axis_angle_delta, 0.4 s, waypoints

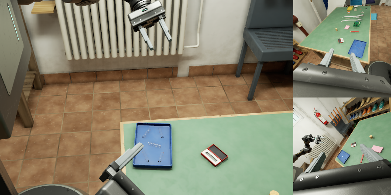R 423 -380 319, 59 76 -30, 62 -65 -43, 110. L 521 156 243, 29 -81 -51, -94 -13 -32, 51. Camera 354 -651 731, 12 74 -66, 99 -15 0

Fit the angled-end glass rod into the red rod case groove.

right position: 0.0 0.0 0.0; rotation: 0.36 -0.70 0.61 0.1
left position: -1.7 -13.1 -6.6; rotation: 0.74 0.26 -0.62 26.4; gripper: 3.6
